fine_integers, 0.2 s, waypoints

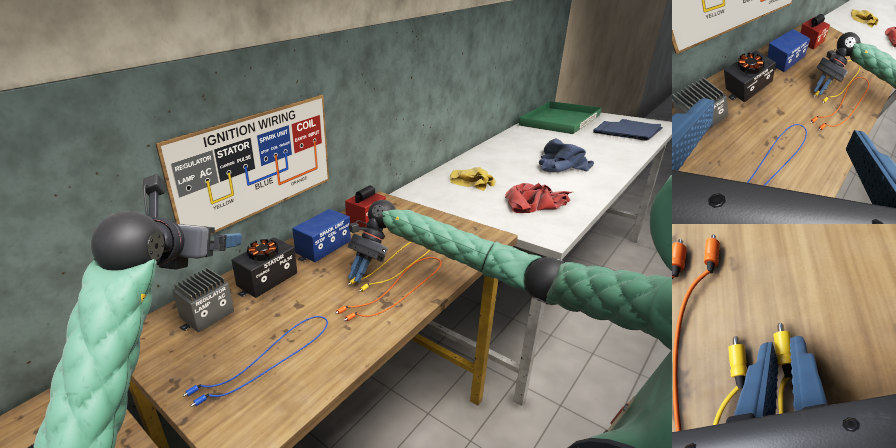R 956 -209 24, -13 65 -75, 98 19 0, 13. L 758 268 436, 60 -66 -46, -75 -66 -3, 110. Camera 35 482 830, 72 -50 -47, -59 -80 -6
95563,-20921,2400,-16000,-19498,-6035,1270,75834,26838,43623,21583,-10111,13397,11000

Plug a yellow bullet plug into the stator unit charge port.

95533,-20185,4133,-16467,-19189,-6193,36,75832,26831,43625,21581,-10119,13410,11000
